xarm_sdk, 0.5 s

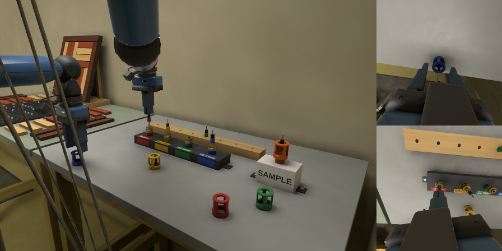R 469 154 973, 0 0 -100, 27 -96 0, 2. L 210 198 910, 0 0 -100, -1 -100 0, 54. Base. Camera -167 -515 1203, 76 58 -30, 61 -79 0
right.set_servo_cartesian([468.8, 153.8, 973.0, -179.9, -0.2, 15.7])
right.set_gripper_position(15)
left.set_servo_cartesian([210.5, 197.7, 910.1, -180.0, 0.2, -0.4])
left.set_gripper_position(492)
base.move(0.0, 0.0, 0.0)

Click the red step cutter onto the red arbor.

right.set_servo_cartesian([469.1, 154.2, 963.9, -180.0, -0.2, 2.5])
right.set_gripper_position(0)
left.set_servo_cartesian([210.6, 197.7, 910.0, -180.0, 0.3, -0.4])
base.move(-0.1, 0.0, 0.0)
